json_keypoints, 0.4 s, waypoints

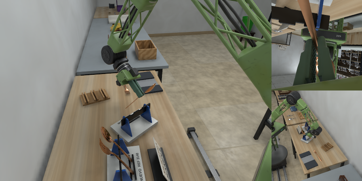R 657 90 126, -78 7 -62, 16 -93 -32, 7. Base. Camera 247 581 582, 56 -62 -55, -74 -67 -1
{"arm": {"points": [750.8, 80.7, 200.4, 654.5, 102.0, 130.7, 658.8, 77.2, 122.3]}, "base": [0.0, 0.0, 0.000]}

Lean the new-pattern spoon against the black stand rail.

{"arm": {"points": [732.1, 152.4, 193.4, 628.4, 171.9, 135.3, 626.8, 151.9, 135.0]}}
